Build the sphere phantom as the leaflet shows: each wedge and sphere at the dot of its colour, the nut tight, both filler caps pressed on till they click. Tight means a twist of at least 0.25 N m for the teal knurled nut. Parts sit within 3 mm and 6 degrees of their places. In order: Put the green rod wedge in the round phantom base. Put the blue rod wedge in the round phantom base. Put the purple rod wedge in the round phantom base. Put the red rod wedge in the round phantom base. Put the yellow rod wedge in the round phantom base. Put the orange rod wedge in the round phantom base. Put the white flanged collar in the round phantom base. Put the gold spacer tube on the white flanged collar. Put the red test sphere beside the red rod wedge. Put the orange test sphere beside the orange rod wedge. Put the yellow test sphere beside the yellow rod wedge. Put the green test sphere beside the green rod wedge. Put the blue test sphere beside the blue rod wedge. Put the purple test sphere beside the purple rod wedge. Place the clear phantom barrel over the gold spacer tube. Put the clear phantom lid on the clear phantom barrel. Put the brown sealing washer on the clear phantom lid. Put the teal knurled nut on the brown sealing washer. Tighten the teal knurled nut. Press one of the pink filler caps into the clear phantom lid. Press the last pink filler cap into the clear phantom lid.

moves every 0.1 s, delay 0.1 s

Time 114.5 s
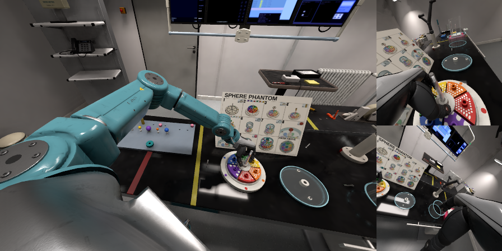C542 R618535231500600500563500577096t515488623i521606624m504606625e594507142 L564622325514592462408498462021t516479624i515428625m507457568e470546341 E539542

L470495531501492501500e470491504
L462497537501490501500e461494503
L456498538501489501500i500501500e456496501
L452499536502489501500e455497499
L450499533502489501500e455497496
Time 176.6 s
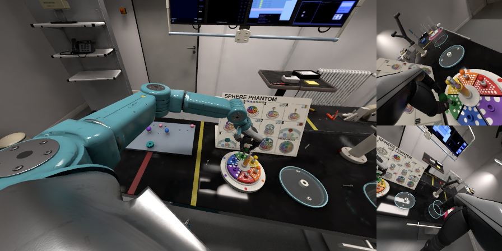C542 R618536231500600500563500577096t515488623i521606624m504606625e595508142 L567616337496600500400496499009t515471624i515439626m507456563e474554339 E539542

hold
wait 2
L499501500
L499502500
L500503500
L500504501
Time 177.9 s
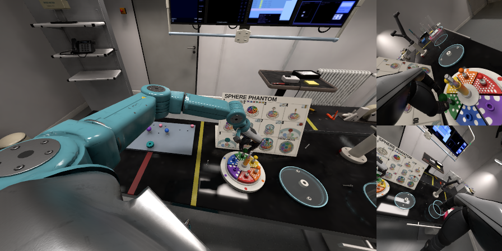C542 R618536231500600500563500577096t515488623i521606624m504606625e595508142 L567618337496600500400496499009t515471624i515439626m507456563e474555339 E539542

L500505500
L500504500
hold
hold
hold
L500499500t501496499i501504499
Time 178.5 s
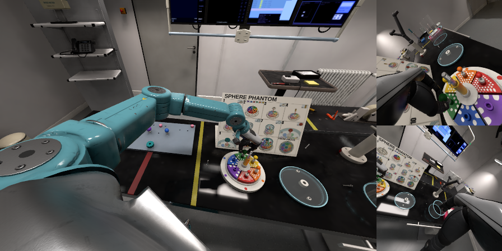C542 R618536231500600500563500577096t515488623i521606624m504606625e595508142 L566619337496600500400496499009t515471624i515439626m507456563e474556339 E539542

Lt500499500i500501500
L500499500t500501500i500499500
Lt500502500i500498500
Lt500502500i500498500
L500499500t500503500i500497500
L500496500t500508500i500491500m500500502
L499491500t500508500i500489500m500501507
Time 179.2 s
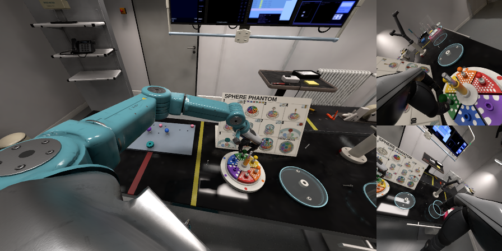C542 R618536231500600500563500577096t515488623i521606624m504606625e595508142 L566619337496600500400496499013t515474625i515436626m507456563e474556339 E539542

L496485503m499501509e495488503
L490482508t500502500
L477483517500499500500m499500504
L463488526500497499500
L452493530500496499500
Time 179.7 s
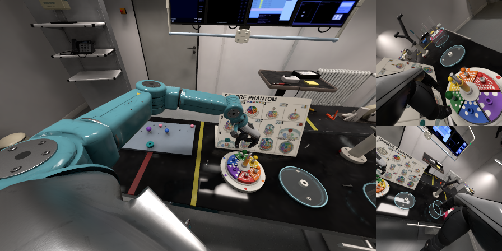C542 R619536231500600500563500577096t515488623i521606624m504606625e595508142 L562612341496600500400496498025t515481625i515425626m506457573e468551341 E539542

L446499531500496499500m500499501
L444504529500497500500e448497498
L443508527500497500500e451497495
L443509526500497500500
L442509526499497500500
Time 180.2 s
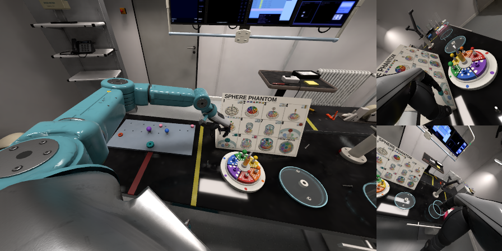C542 R619536231500600500563500577096t515488623i521606624m504606625e595508142 L534612356498600501400498492026t515481625i515424626m506456574e442550341 E539542

L443508527499497500500
L443508528500497500500
L443506528500497500500
L443505528500496500500
L444505529500496500500
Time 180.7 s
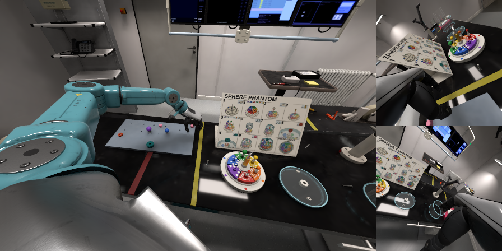C542 R619536231500600500563500577096t515488623i521606624m504606625e595508142 L504616370499600500401499486026t515481625i515424626m506456574e421550334 E539542

L445506528500497500500
L449506526500497499500
L455505522
L464504518500498500500
L472504514
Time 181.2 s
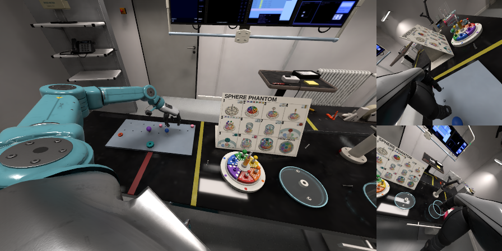C542 R619536231500600500563500577096t515488623i521606624m504606625e595508142 L477619384500600500402500481026t515481625i515424626m506456574e411549329 E539542

L481503510
L488502506501499500500
L495501503e500496501
L498500501
hold
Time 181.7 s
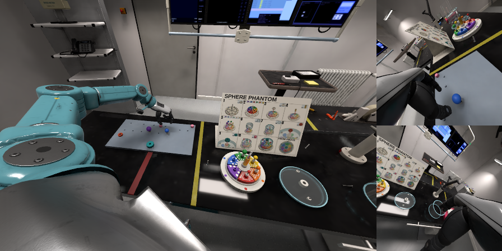C542 R619536231500600500563500577096t515488623i521606624m504606625e595508142 L468620389501600501402501479026t515481625i515424626m506456574e410549328 E539542

hold
hold
L500504496499500501500
L501509492
L501515490
L501518490
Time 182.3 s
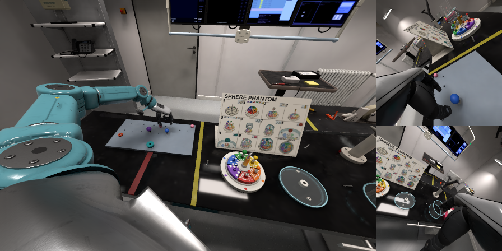C542 R619536231500600500563500577096t515488623i521606624m504606625e595508142 L468622387500600500402500479026t515481625i515424626m506456574e410549328 E539542

L501518493
L501515496
L500510498
L500506500
hold
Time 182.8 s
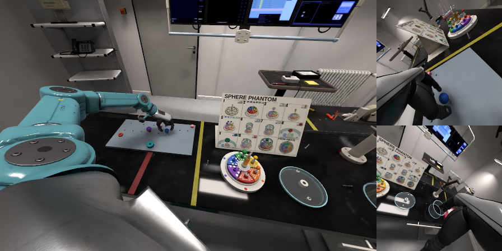C542 R619536231500600500563500577096t515488623i521606624m504606625e595508142 L468629384500600500402500479026t515481625i515424626m506456574e410551328 E539542

hold
hold
Lt500494500i500507500
hold
Li500507500
Lt500495500i500507500
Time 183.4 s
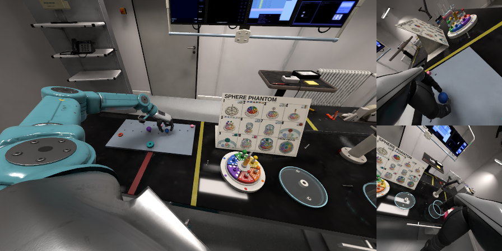C542 R619536231500600500563500577096t515488623i521606624m504606625e595508142 L468630384500600500402500479020t515477625i516429626m506456574e410551328 E539542

Lt500495500i500507500
Lt500495500i500507500
Lt500499499i500504499
Lt500495499i500507498m500500499
L500501500t501491498i501510497m500500497
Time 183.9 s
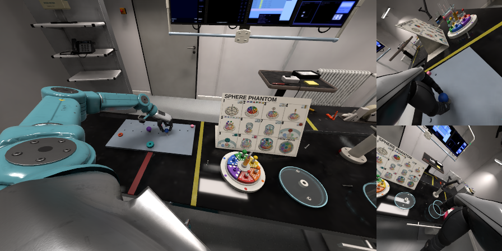C542 R619536231500600500563500577096t515488623i521606624m504606625e595508142 L468630384500600500402500479013t515473625i515436627m506456574e410551328 E539542

Lt501490498
Lt501489498m500500497
Lt500490498m500500497
Lm500500497
hold
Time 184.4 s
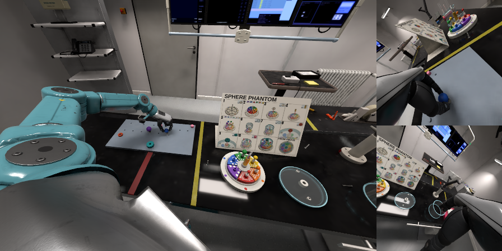C542 R619536231500600500563500577096t515488623i521606624m504606625e595508142 L468630384500600500402500479012t515473625i515437626m506456570e411551328 E539542

Lm500500497
L500499500
L500496500
L500492500m500500497
L502487499500499500500
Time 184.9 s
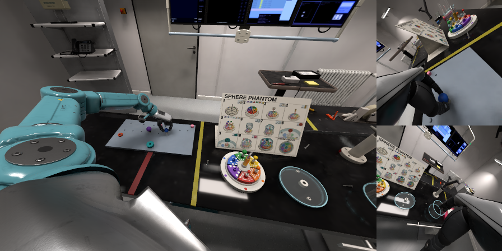C542 R619536231500600500563500577096t515488623i521606624m504606625e595508142 L468629384500600500402500479012t515473625i515437626m506456567e410551328 E539542

L506484497500498501500
L518484490499496501500m500499498
L531486482499493501500
L542487476500491501500
L549487472500489501500
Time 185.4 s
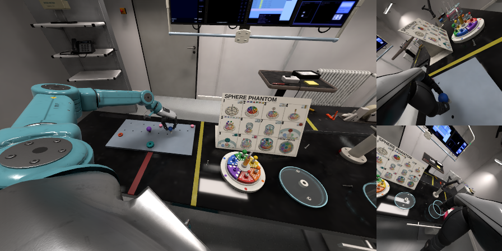C542 R619536231500600500563500577096t515488623i521606624m504606625e595508142 L477622379498600499404498471012t515473625i515437626m506455563e409548327 E539542

L553488469499488500500
L554489469499488500500
L553491470499487501500
L553492470499487501500e532505518
L553492470499487501500e538505519
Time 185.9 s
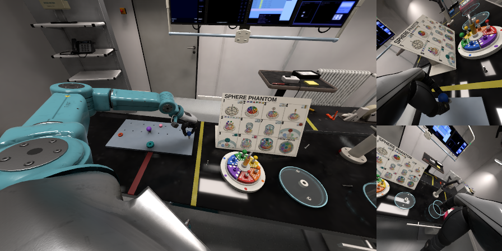C542 R619536231500600500563500577096t515488623i521606624m504606625e595508142 L505616363496600497413496452012t515473625i515437626m506455563e416550332 E539542

L553492470499488501500e546506519
L553493469499488501500
L553493469499488500500
L553492470499488500500
L551493471499488501500
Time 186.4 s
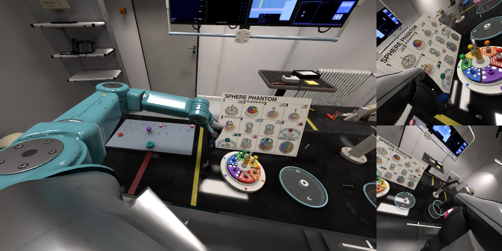C542 R618536231500600500563500577096t515488623i521606624m504606625e595508142 L532612346496600495425493434012t515473625i515437626m506455563e440553341 E539542

L547494473499489501500e558503500
L540497476499491500500e551502496
L530503482500493500500
L520511487500495500500
L511512493
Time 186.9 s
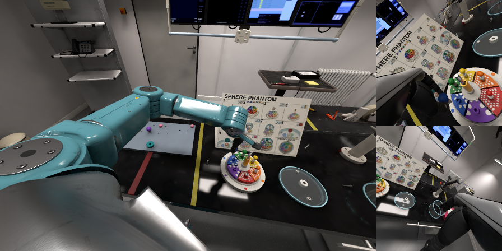C542 R619537231500600500563500577096t515488623i521606624m504606625e595508142 L553612334495600493437491423012t515473625i515437626m506455563e468556340 E539542

L504510498
L500506500500500500500
hold
hold
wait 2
L500503500
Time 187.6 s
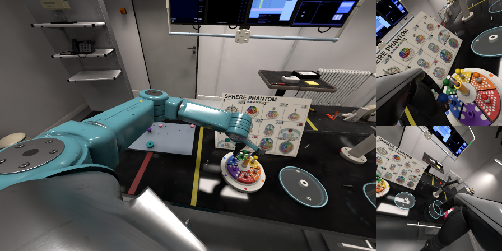C542 R619536231500600500563500577096t515488623i521606624m504606625e595508142 L555615333495600492438491422012t515473625i515437626m506455563e471559339 E539542

L500505499
L500506499
L500504500
L500503500
hold
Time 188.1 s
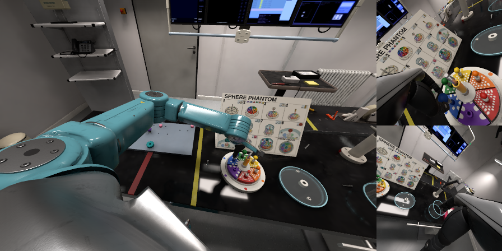C542 R619536231500600500563500577096t515488623i521606624m504606625e595508142 L555617333495600492438491422012t515473625i515437626m506455563e471560339 E539542

hold
hold
hold
L500503499
L500504499
L500505499
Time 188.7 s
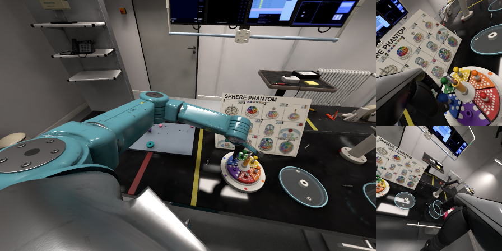C542 R619536231500600500563500577096t515488623i521606624m504606625e595508142 L555618333495600492438491422012t515473625i515437626m506455563e471560339 E539542

L500504499
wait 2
L500500500
hold
Lt501493498i501507498
L500499500t500498500i500502500
Lt500501500i500499500
Lt500501500i500499500
